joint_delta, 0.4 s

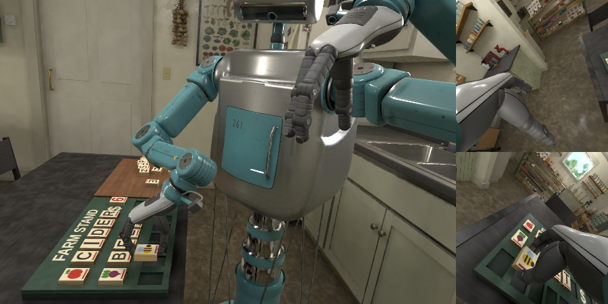R joints 53 6 -82 96 13 -114 113, 422 -19 829, 0 0 -100, 80 -60 0, 46, tips 16 15 124, 21 75 125, 4 76 125. L joints 67 73 -17 131 82 -106 46, 387 339 1183, 0 0 -100, -100 0 0, 96, tips 15 12 123, 21 -106 124, 4 -106 125. Torso joints 321. Base. Camera 709 509 1234, -68 -69 -27, -73 68 9

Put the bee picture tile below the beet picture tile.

R497429489388485549502485t501509499i500495499m500497499 L500500500500501500500500 B500500500
